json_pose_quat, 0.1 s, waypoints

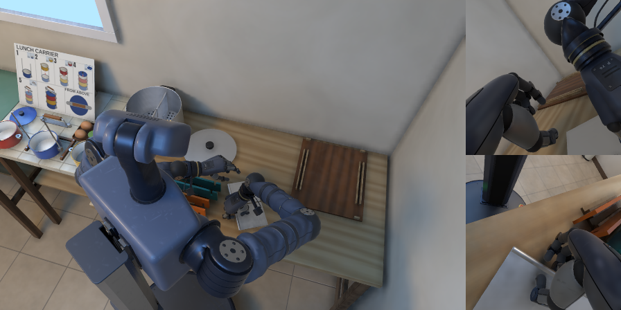R 379 20 10, 17 -11 -98, -82 53 -21, 12, tips 18 28 106, 17 66 107, 7 43 74, -10 40 66, -21 39 60. L 449 125 122, 55 -36 -75, -64 40 -66, 27, tips 15 -18 124, 15 -76 126, 6 -43 74, -10 -40 66, -22 -39 59. Base. Camera -120 -427 1325, 43 41 -80, 71 -71 1
{"right": {"position": [0.379, 0.020, 0.010], "rotation": [0.049, -0.477, 0.873, -0.091], "gripper": 0.012, "thumb": [0.018, 0.028, 0.106], "index": [0.017, 0.066, 0.107], "middle": [0.007, 0.043, 0.074], "ring": [-0.010, 0.040, 0.066], "little": [-0.021, 0.039, 0.060]}, "left": {"position": [0.449, 0.125, 0.122], "rotation": [0.165, -0.450, 0.820, -0.312], "gripper": 0.027, "thumb": [0.015, -0.018, 0.124], "index": [0.015, -0.076, 0.126], "middle": [0.006, -0.043, 0.074], "ring": [-0.010, -0.040, 0.066], "little": [-0.022, -0.039, 0.059]}, "base": [0.000, 0.000, 0.000]}

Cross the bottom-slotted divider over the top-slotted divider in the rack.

{"right": {"position": [0.378, 0.020, -0.002], "rotation": [0.047, -0.481, 0.871, -0.089], "gripper": 0.013, "thumb": [0.017, 0.027, 0.107], "index": [0.018, 0.066, 0.108], "middle": [0.007, 0.043, 0.073], "little": [-0.021, 0.039, 0.059]}, "left": {"position": [0.449, 0.125, 0.123], "rotation": [0.164, -0.450, 0.822, -0.309], "gripper": 0.026, "middle": [0.006, -0.044, 0.073], "ring": [-0.010, -0.041, 0.064], "little": [-0.021, -0.039, 0.059]}, "base": [0.000, 0.000, 0.001]}
